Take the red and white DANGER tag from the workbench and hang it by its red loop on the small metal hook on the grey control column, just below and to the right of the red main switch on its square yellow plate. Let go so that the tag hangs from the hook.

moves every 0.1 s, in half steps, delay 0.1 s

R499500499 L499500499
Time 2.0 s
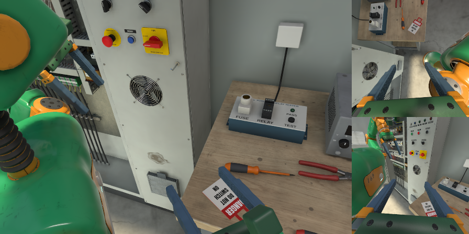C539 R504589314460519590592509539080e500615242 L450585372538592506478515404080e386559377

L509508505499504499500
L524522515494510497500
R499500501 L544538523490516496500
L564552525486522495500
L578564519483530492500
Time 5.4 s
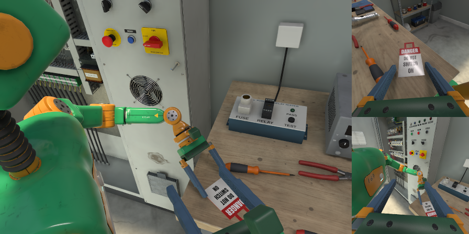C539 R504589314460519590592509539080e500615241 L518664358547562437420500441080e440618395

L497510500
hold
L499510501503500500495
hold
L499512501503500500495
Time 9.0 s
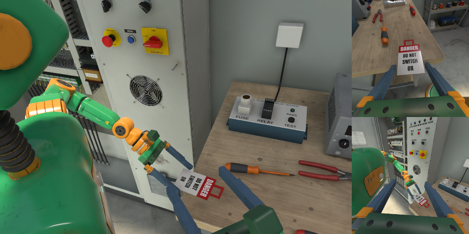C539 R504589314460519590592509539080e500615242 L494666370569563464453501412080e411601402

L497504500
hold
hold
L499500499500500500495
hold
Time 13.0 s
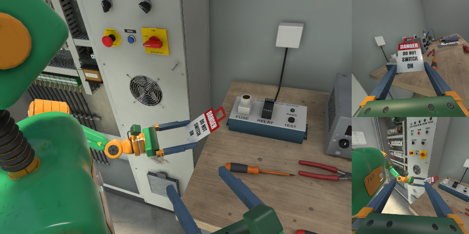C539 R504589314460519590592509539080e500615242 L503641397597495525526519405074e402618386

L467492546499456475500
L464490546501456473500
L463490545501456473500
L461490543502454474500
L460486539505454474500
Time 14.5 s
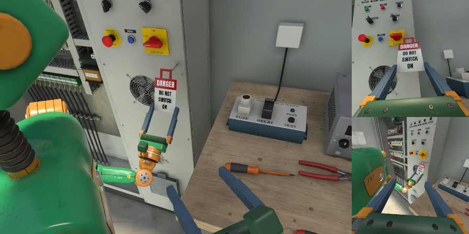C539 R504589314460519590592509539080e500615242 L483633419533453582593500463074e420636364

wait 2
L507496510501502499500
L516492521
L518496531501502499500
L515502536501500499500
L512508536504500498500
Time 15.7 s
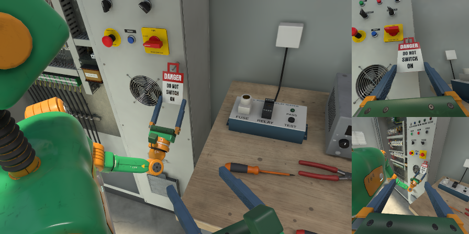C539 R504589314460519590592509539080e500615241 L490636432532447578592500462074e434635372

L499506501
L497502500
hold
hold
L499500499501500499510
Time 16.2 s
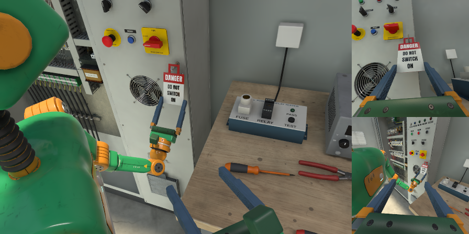C539 R504589314460519590592509539080e500615241 L490637433532447579592500462074e435635372

hold
hold
L497498500
L496500499
L490504485
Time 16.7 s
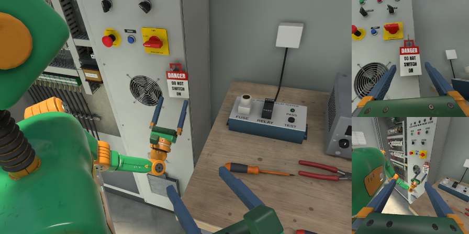C539 R504589314460519590592509539080e500615242 L490637433532447578592500462080e436635372

L485508466
L477512445
L469514429
L464516419500500500500
L464516419
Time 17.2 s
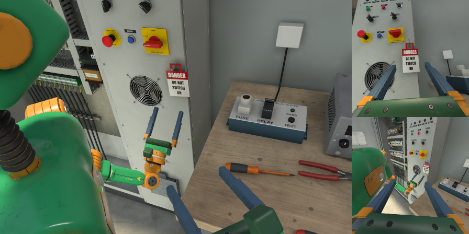C539 R504589314460519590592509539080e500615242 L485640420532447579592500462080e430637366

L471514431
L479512450
L488506472
hold
L497500500
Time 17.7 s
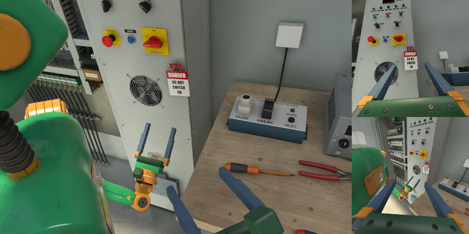C539 R504589313460519590592509539080e500615242 L479643406532447579592500462080e425638358

hold
hold
hold
hold
hold
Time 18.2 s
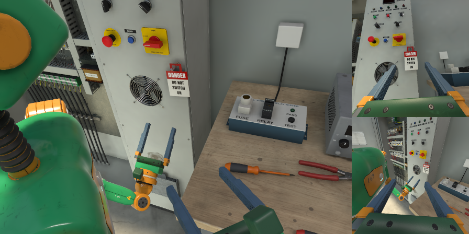C539 R504589313460519590592509539080e500615242 L479643406532447578592500462080e425638358

hold
hold
hold
hold
hold
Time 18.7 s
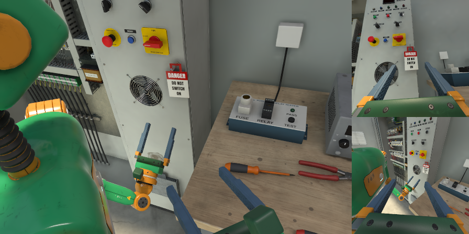C539 R504589313460519590592509539080e500615242 L479643406532447578592500462080e425638358

hold
hold
hold
hold
hold
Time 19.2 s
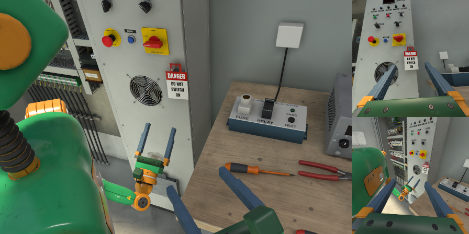C539 R504589313460519590592509539080e500615242 L479643406532447578592500462080e425638358

done
